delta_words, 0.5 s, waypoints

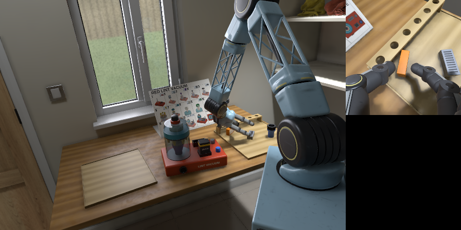R 254 619 1211, 34 70 62, 83 8 -55, 29, tips 0 -27 176, 30 125 157, 0 25 178, -30 123 159. Base. Camera 699, -4 40 92, 99 10 0

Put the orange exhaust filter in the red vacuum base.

R down 32 away 4 close 16t500507500i500500500m500493500r500502498 B500500501
